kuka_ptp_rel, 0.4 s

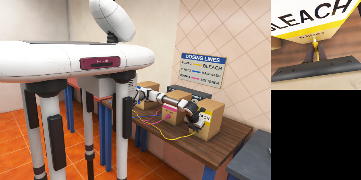R joints -31 81 93 126 131 96 -93, 683 -208 64, 54 1 -84, 1 -100 -1, 16. Torso joints 674. Base. Camera -277 -638 624, 65 70 -30, 74 -67 5

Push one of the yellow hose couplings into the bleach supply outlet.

PTP_REL {A1 0.18, A2 0.15, A3 0.65, A4 -2.13, A5 1.59, A6 -1.65, A7 1.19}
GRIP(0.4)
SET_base({forward -0.4, left 0.1, turn_left 0.01})
